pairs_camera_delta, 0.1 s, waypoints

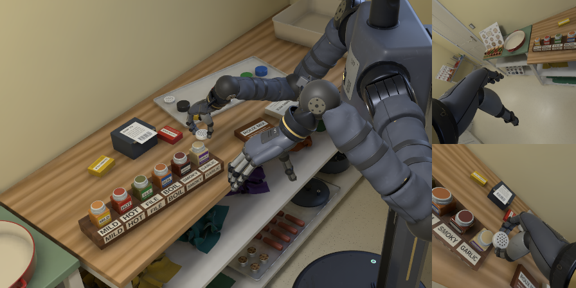R -48 -39 1861, 7 79 61, -82 -31 48, 37, tips 15 17 124, 24 69 125, 7 70 125, -10 43 56, -22 42 50. L 97 68 1172, 6 79 61, 100 -4 -5, 96, tips 15 12 123, 21 -106 124, 4 -106 125, -13 -107 122, -28 -104 102. Base. Camera 1238, -6 -79 -61

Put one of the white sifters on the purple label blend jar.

R: position x=-12 y=+15 z=-17 rotation rx=-0.5 ry=-2.6 rz=-1.8 grip=-14 thumb thumb_x=+2 thumb_y=+13 thumb_z=-2 index index_x=-1 index_y=-6 index_z=-1 middle middle_x=+0 middle_y=-6 middle_z=-2 ring ring_x=+0 ring_y=+0 ring_z=+0 little little_x=+1 little_y=+0 little_z=+0 | L: position x=+0 y=+0 z=+0 | base forward=+0 left=+0 turn_left=+0.0
